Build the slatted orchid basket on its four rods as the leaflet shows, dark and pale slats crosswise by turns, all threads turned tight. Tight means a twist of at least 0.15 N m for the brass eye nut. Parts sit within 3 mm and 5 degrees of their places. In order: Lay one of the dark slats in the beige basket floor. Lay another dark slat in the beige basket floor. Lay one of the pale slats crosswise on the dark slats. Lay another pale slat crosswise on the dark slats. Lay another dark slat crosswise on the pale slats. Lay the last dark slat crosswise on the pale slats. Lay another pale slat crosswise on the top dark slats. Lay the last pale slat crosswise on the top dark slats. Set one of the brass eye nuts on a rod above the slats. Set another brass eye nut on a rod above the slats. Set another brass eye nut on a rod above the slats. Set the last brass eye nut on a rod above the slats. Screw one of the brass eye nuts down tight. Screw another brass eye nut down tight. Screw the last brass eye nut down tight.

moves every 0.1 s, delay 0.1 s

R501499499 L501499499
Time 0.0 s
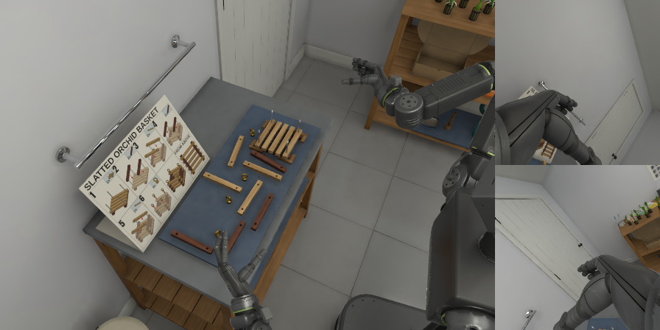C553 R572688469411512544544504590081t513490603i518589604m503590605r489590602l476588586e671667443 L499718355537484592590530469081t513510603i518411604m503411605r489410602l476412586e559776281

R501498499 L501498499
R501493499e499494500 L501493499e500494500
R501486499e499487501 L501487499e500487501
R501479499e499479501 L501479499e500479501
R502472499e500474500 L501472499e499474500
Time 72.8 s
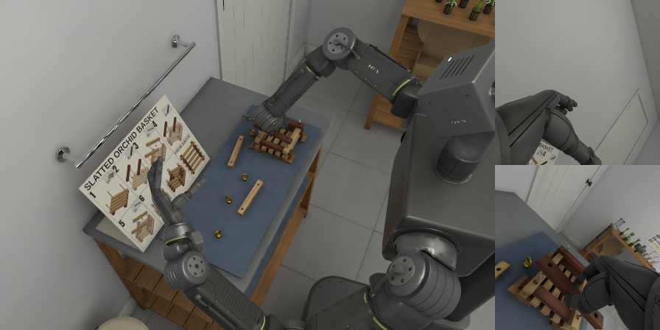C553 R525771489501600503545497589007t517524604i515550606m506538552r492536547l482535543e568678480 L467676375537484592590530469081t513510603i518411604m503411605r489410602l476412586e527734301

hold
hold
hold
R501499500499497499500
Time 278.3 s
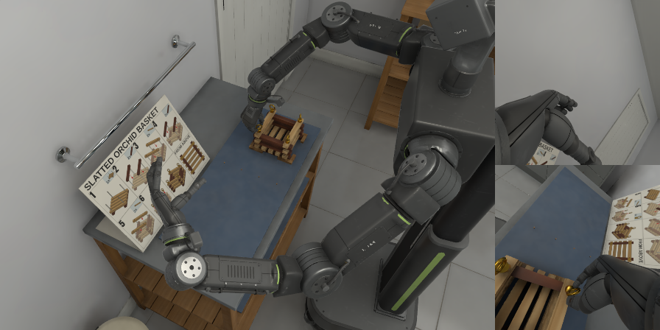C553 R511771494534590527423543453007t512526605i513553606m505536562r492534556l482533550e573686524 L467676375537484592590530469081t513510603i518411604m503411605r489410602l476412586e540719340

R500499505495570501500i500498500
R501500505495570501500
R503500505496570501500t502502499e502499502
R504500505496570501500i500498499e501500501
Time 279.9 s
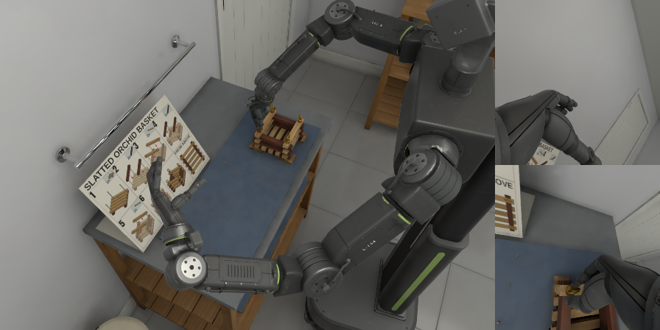C553 R511770495516590460455543579005t513527605i513551605m505536562r492534556l482533550e575684527 L467676375537484592590530469081t513510603i518411604m503411605r489410602l476412586e540719340

R498482498503450499500t499500500
R498488497504438499500t499498501i500501500e498495499
R499494496504433499500e498497498
R500498496505431499500e496500496
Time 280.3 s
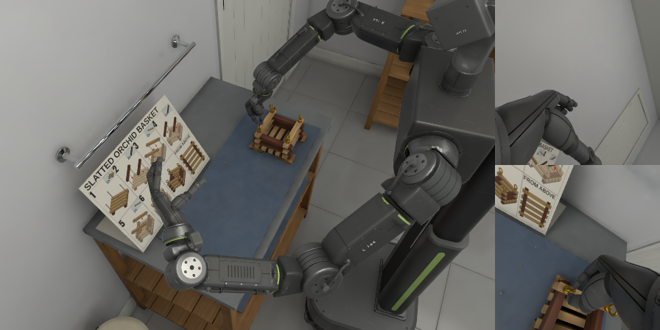C553 R511764495535591478421541545004t513527605i513551605m505536562r492534556l482533550e575681527 L467676375537484592590530469081t513510603i518411604m503411605r489410602l476412586e540719340

R500499495505430500500e495502495
R501500495505430500500e494504494
R503500496504430500500e495505495
R504500496504430499500
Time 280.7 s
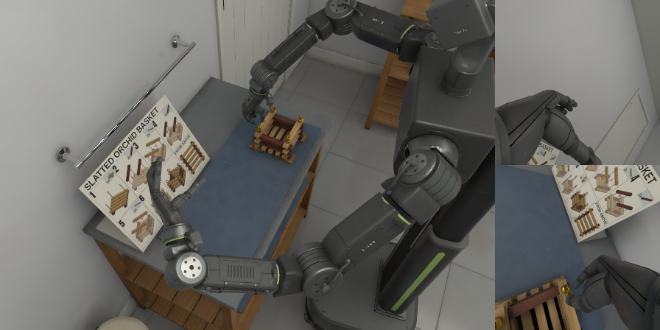C553 R511764494540591510410541485005t513526605i513552605m505536562r492534556l482533550e574681526 L466676375537484592590530469081t513510603i518411604m503411605r489410602l476412586e540719340

R505500497504430499500
R505499497505430499500
R506500498505430499500e496505495
R506500499505430499500e496503495
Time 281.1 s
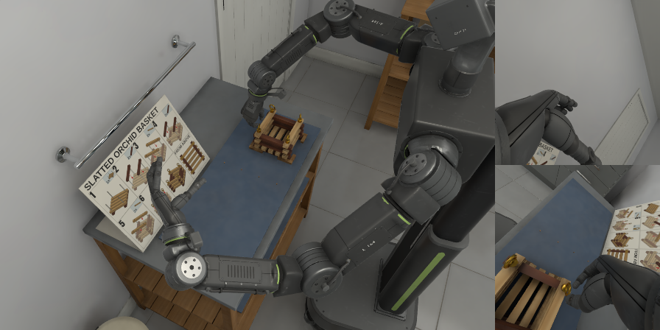C553 R511764494520589540448545427005t513526605i513552605m505536562r492534556l482533550e573684525 L467676375537484592590530469081t513510603i518411604m503411605r489410602l476412586e540719340

R506500500504431499500e497502496
R506500501504431499500e498502497
R506500502504431499500e497500497
R505500503505430499500
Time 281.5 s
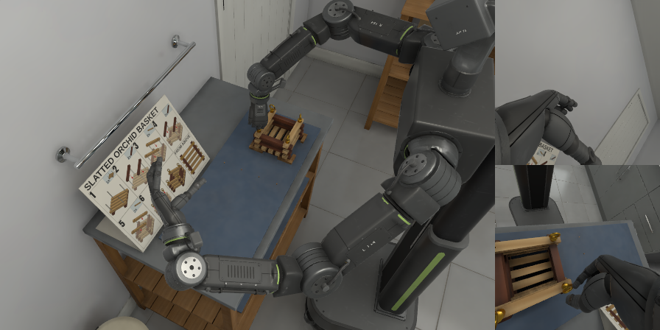C553 R512764494484587547515549414005t513526605i513552605m505536562r492534556l482533550e573684524 L467676375537484592590530469081t513510603i518411604m503411605r489410602l476412586e540719340

R505500503505432499500
R504501503504443499500
R503505503503458499500
R502513502502476500500
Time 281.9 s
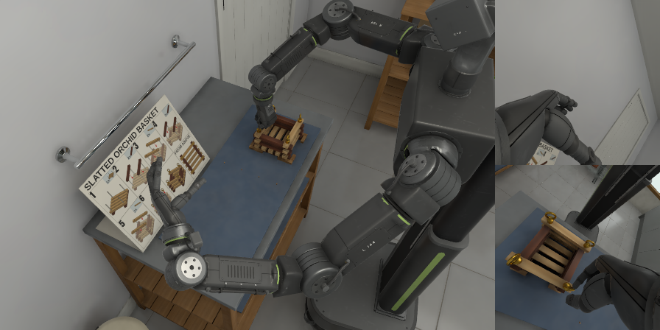C553 R512764494455585527570553451005t513526605i513552605m505536562r492534556l482533550e573684524 L467676375537484592590530469081t513510603i518411604m503411605r489410602l476412586e540719340

R501520501501492500500
R500519499499519500500e495510492
R499513497497543501500e495508493
R499505497496560501500e499505497
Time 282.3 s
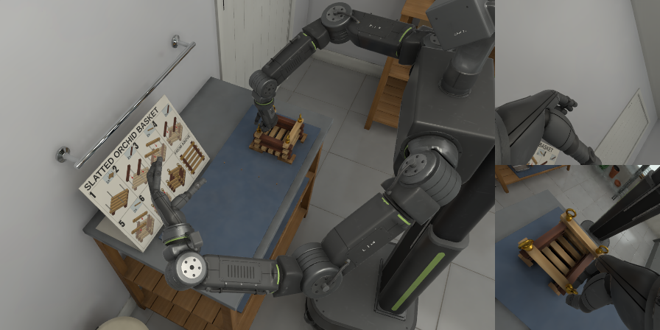C553 R512770494453585524574552458005t513526605i513552605m505536562r492534556l482533550e572688522 L467676375537484592590530469081t513510603i518411604m503411605r489410602l476412586e540719340

R498501497495567501500e500504499
R497500498495569501500
R496500499495570501500i499502501
R496500500495570502500t501501499e502500502
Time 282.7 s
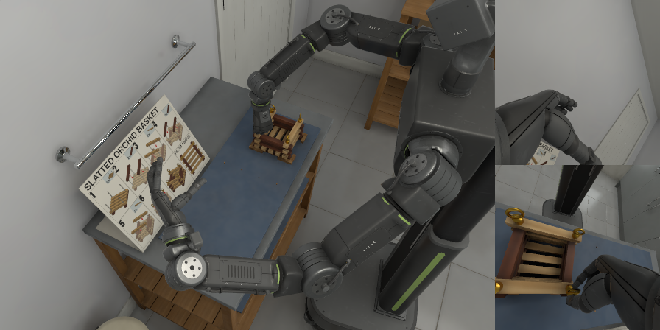C553 R512771494480586546524550417006t512526605i513551605m505536562r492534556l482533550e572689522 L467676375537484592590530469081t513510603i518411604m503411605r489410602l476412586e540719340

R496500501495570502500i499503501e501498502
R496499502495569502500e501496502
R497499503495569501500e501496502
R498499503495570501500
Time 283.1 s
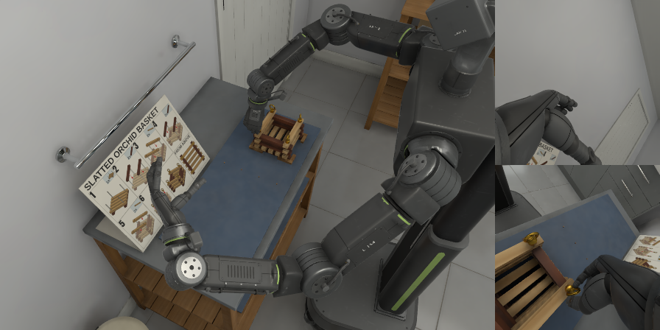C553 R511771494512589545463546419007t512525604i513554606m505536562r492534556l482533550e572688523 L466676375537484592590530469081t513510603i518411604m503411605r489410602l476412586e540719340

R498499504495570501500t502502500i500499500
R499499504495570502500i500498500
R500499505495570502500e503496504
R501499505495570502500e502496503
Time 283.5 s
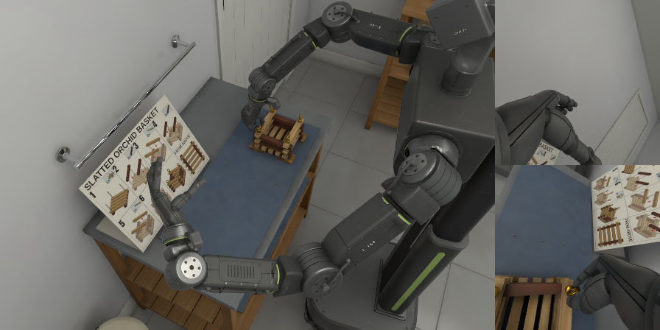C553 R511771495540591514412542477007t511525604i513554606m505536562r492534556l482533550e574686525 L467676375537484592590530469081t513510603i518411604m503411605r489410602l476412586e540719340

R502499505495570501500t503503500i500497499e501498502
R503500505496570501500e501500501
R504500504496568501500e501502501
R504499503496562501500i500497499e500502500
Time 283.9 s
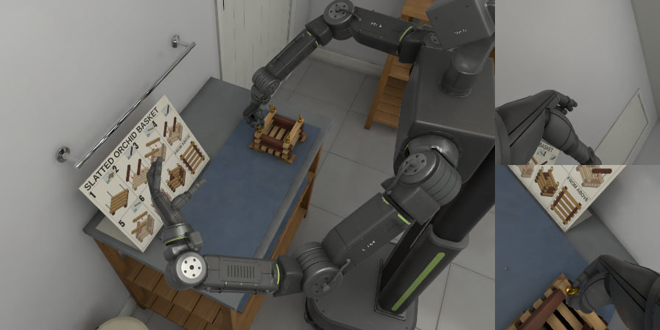C553 R511771495537591481417541537006t512526605i513554606m505536562r492534556l482533550e575686526 L467676375537484592590530469081t513510603i518411604m503411605r489410602l476412586e540719340

R504499502497552501500i500497499
R503499502498535501500t502502499i500496499
hold
hold
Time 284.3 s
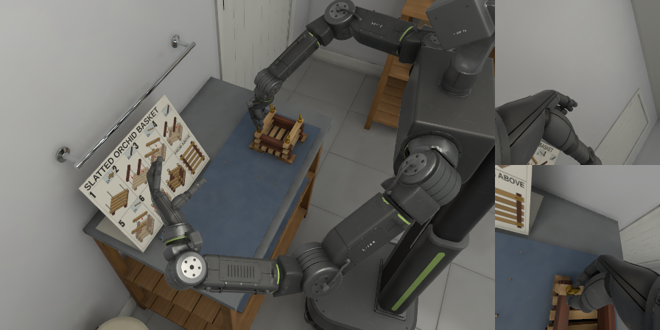C553 R511771495517590460454543578006t513526605i513553606m505536562r492534556l482533550e575686526 L467676375537484592590530469081t513510603i518411604m503411605r489410602l476412586e540719340

Ri500497499
hold
hold
R501499500
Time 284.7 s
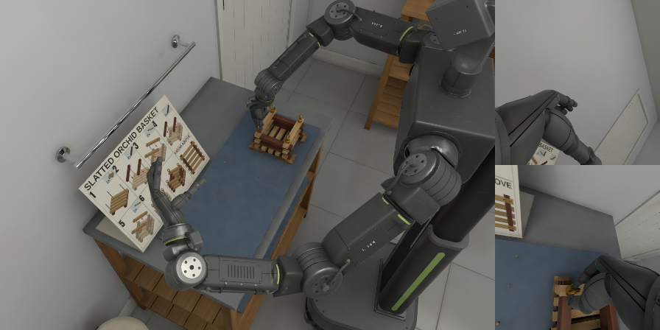C553 R511771495514590459458543580006t513526604i513552605m505536562r492534556l482533550e575686526 L467676375537484592590530469081t513510603i518411604m503411605r489410602l476412586e540719340

hold
R501496500500498500500t501503499
R500487500500493500500i500499499
R500479499501481500500
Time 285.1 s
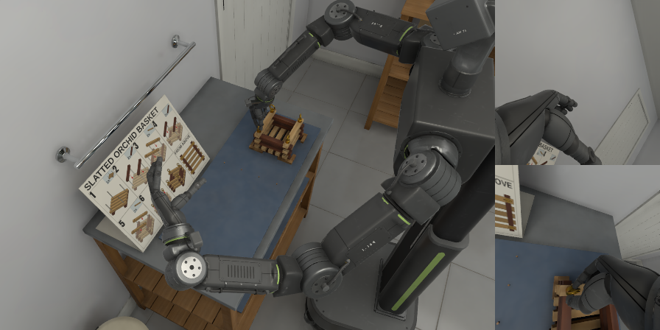C553 R511771495515590459457543580005t513526604i513551605m505536562r492534556l482533550e575686526 L467676375537484592590530469081t513510603i518411604m503411605r489410602l476412586e540719340

R499479498503462499500t501502500
R498484497504446499500t500499501i500501501e499491500
R498491496504436499500t499498501e496493497
R499495496504432499500
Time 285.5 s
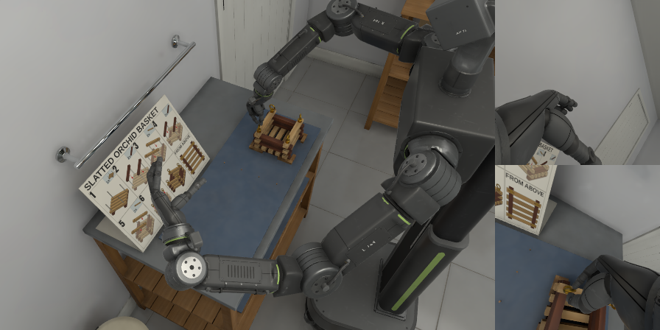C553 R511765495528591469433542561003t514528604i513551604m505536562r492534556l482533550e576683527 L467676375537484592590530469081t513510603i518411604m503411605r489410602l476412586e540719340

R500498496504431499500i500501500
R501500496505431500500
R502500496505431500500e495505495
R503499496504430500500e495504495
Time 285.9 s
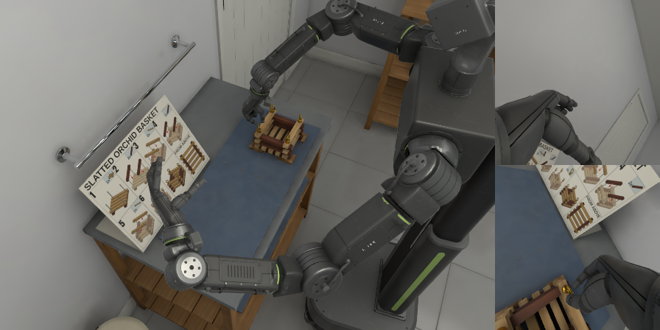C553 R511764495541591503409541498005t513527605i513552605m505536562r492534556l482533550e575682527 L466676375537484592590530469081t513510603i518411604m503411605r489410602l476412586e540719340

R504499496504430499500e496504495
R504499497504430499500e495505494
R505500498505431499500e495505494
R506500498505431500500e497505496
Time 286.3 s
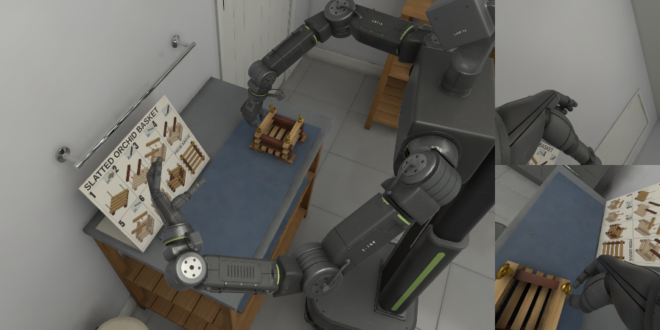C553 R511764494526590536438544435005t513527605i513552605m505536562r492534556l482533550e574684525 L467676375537484592590530469081t513510603i518411604m503411605r489410602l476412586e540719340

R506500499505431499500e496505495
R506500500504430499500e497504496
R506500501505430499500e495502495
R506500502504430499500e497501497
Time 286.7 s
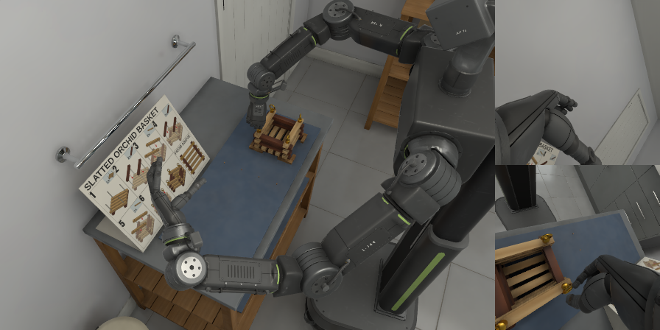C553 R512764494486587548511549414005t513527605i513552605m505536562r492534556l482533550e573685524 L467676375537484592590530469081t513510603i518411604m503411605r489410602l476412586e540719340

R505500503505431499500e497500497
R504500503504436499500e498500498
R503502503504448499500e497500497
R503507503503464499500
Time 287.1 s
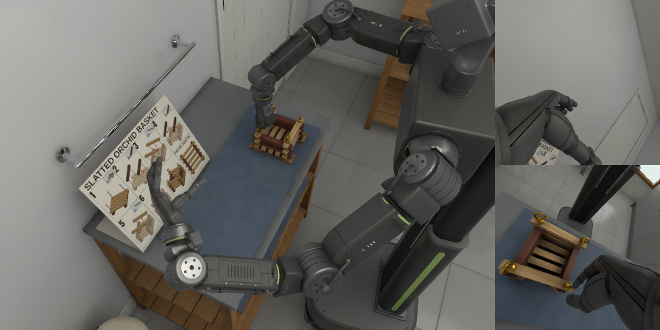C553 R512765494459585532563552442005t513527605i513552605m505536562r492534556l482533550e573684524 L467676375537484592590530469081t513510603i518411604m503411605r489410602l476412586e540719340

R502516502502480500500
R501521500500499500500
R500517499498526501500
R500510497497549501500
